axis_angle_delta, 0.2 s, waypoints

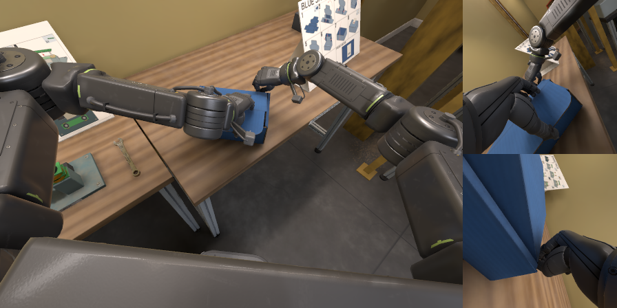R 675 -36 68, 40 19 -90, 6 97 23, 0, tips 12 39 102, 22 41 105, 3 40 105, -8 35 51, -18 34 46. L 469 10 135, 25 -10 -96, -90 35 -27, 75, tips 13 3 105, 17 -85 105, 3 -85 105, -11 -79 102, -23 -81 89. Base. Head 6 57. Camera 124 7 509, 53 5 -84, 10 -99 0

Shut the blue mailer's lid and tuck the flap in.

right position: -0.7 0.5 0.0; rotation: -0.07 0.01 -1.00 3.9; thumb: -0.1 -0.1 0.0; index: -0.1 -0.1 0.0; middle: 0.0 0.2 0.1; ring: 0.0 0.0 0.0; little: 0.0 0.0 0.0
left position: -0.2 -0.2 0.0; rotation: 0.00 0.08 -1.00 0.8; gripper: 7.7; thumb: 0.0 0.2 0.0; index: 0.0 0.0 0.0; middle: 0.0 -0.2 0.0; ring: 0.0 0.0 0.0; little: 0.0 0.0 0.0
base: 0.0 0.0 0.0
